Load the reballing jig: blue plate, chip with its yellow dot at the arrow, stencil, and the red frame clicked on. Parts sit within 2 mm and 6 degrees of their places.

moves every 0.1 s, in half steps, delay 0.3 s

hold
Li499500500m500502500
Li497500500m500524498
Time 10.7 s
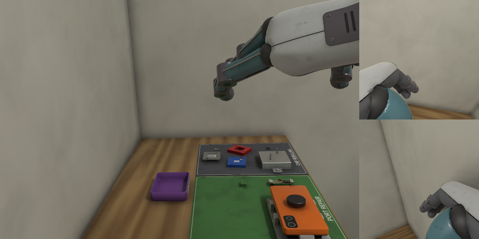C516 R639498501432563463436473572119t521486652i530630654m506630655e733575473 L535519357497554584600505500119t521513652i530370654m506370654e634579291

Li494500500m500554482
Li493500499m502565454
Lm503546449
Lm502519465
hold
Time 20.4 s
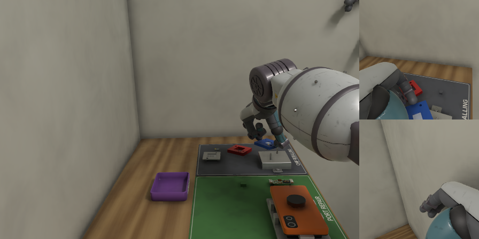C516 R639498501432563463436473572119t521486652i530630654m506630655e733575473 L559584471533593517550498414029t525476636i525408636m509445578e596550333

L511500502500538500500
L510502500500538498500
L509504502500538498500
L507506502498534500500
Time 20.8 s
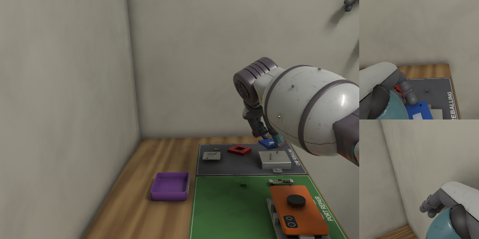C516 R639498501432563463436473572119t521486652i530630654m506630655e733575473 L562584471537593507524498403029t525476636i525408636m509445578e594547339

L505504503498528500500
L504504501500520500500
L502502500500510500500
hold
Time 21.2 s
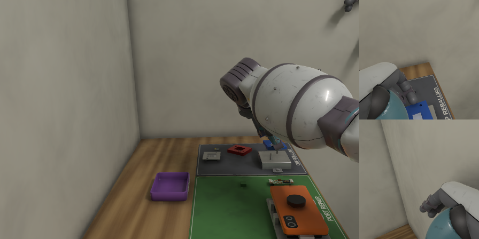C516 R639498501432563463436473572119t521486652i530630654m506630655e733575473 L564585471538592497498498400029t525476636i525408636m509445578e594544348

hold
hold
L496506501500502498500
L494512501499504496500
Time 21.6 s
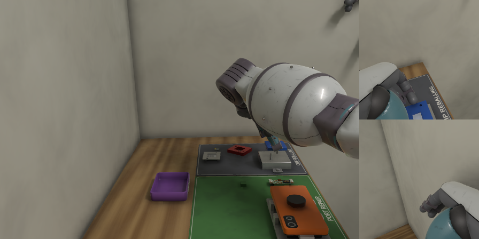C516 R639498501432563463436473572119t521486652i530630654m506630655e733575473 L564585471538592495491498400029t525476636i525408636m509445578e594543352

L494516501
L498516500t501481493i502516495
L500516498
L500516500
L500518500
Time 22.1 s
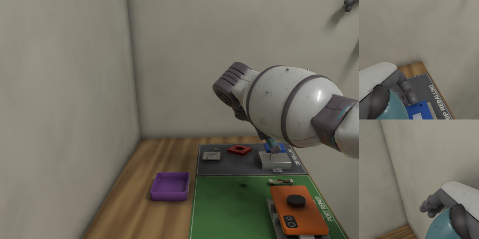C516 R639498501432563463436473572119t521486652i530630654m506630655e733575473 L563588471539592493489498401029t525476636i525408636m509445578e594542354

L500518500
L500512500
hold
hold
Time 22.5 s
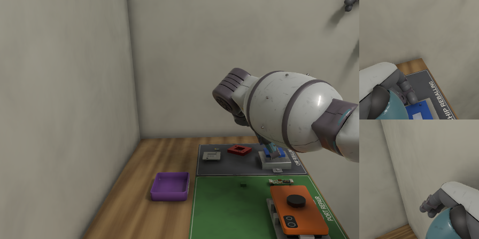C516 R639498501432563463436473572119t521486652i530630654m506630655e733575473 L563591471539592494489498401029t525475636i524407637m509445578e595543354

L500500500t500491497i501509497
L498496500t500501500i500501500
L498494500t500501501i500499501
L497490503t499501502i500499502
L493478506500498502500t498501502i499498502e490484500
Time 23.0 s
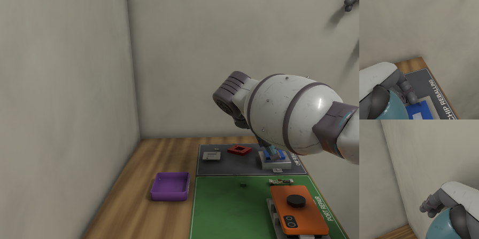C516 R639498501432563463436473572119t521486652i530630654m506630655e733575473 L563592471539592494489498401029t525476636i524408637m509445578e595544354

L486468512499494504500t499502502i499499502m500501506
L467474525498486511500i499499501m500500507
L450490539499480515500m500499509
L438498550498476519500i500499500m500500508
